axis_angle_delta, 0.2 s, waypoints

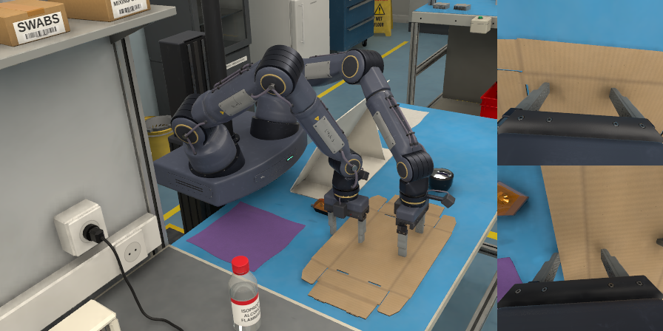R 447 -63 24, 3 -1 -100, 100 4 3, 74. L 598 13 15, 2 0 -100, 4 -100 0, 109. Base. Camera 1032 -1103 880, -59 66 -47, 77 63 -8

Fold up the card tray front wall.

right position: 1.2 0.0 0.4; rotation: 0.21 -0.98 -0.05 1.7; gripper: 7.0
left position: -0.9 0.0 -2.0; rotation: 0.82 0.56 -0.10 2.6; gripper: 11.0
